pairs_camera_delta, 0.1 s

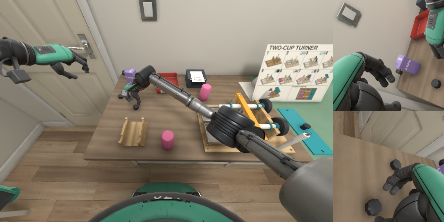R -175 -52 601, 0 61 79, -84 -43 33, 45, tips 15 17 124, 24 77 125, 6 77 125, -10 41 66, -22 39 60. L -349 -154 445, -7 25 97, -69 69 -23, 32, tips 15 -23 124, 23 -70 125, 6 -70 125, -10 -40 66, -22 -39 59. Base. Head 0 46. Camera 495, 0 -62 -78

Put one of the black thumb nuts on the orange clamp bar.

R: position x=+0 y=+2 z=+3 rotation rx=+0.1 ry=-0.1 rz=+0.1 grip=+1 thumb thumb_x=+0 thumb_y=+0 thumb_z=+0 middle middle_x=+0 middle_y=-1 middle_z=+0 ring ring_x=+0 ring_y=+0 ring_z=+0 little little_x=+0 little_y=+0 little_z=+0 | L: position x=+0 y=+0 z=+0 grip=+1 thumb thumb_x=+0 thumb_y=+0 thumb_z=+0 index index_x=+0 index_y=+0 index_z=+0 middle middle_x=+0 middle_y=+1 middle_z=+0 ring ring_x=+0 ring_y=+0 ring_z=+0 little little_x=+0 little_y=+0 little_z=+0
